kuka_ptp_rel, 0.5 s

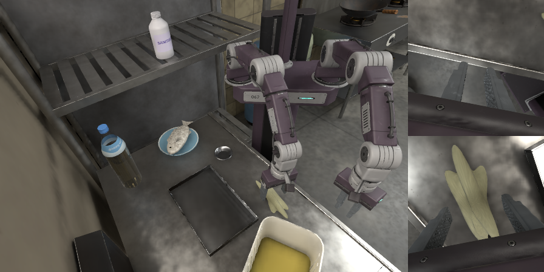R joints -22 70 66 -3 48 -5, 496 -21 48, -4 -5 -100, 49 -87 2, 80. L joints 0 66 56 0 58 -46, 568 192 117, 0 0 -100, -71 -70 0, 28. Torso joints 732. Camera 1000 -101 834, -69 -22 -69, -20 97 -11

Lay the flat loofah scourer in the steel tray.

R: PTP_REL {A1 -0.02, A2 5.47, A3 -3.90, A4 -0.05, A5 -1.54, A6 0.11}
L: PTP_REL {A1 0.02, A2 0.21, A3 -0.38, A4 0.01, A5 0.20, A6 -0.02}
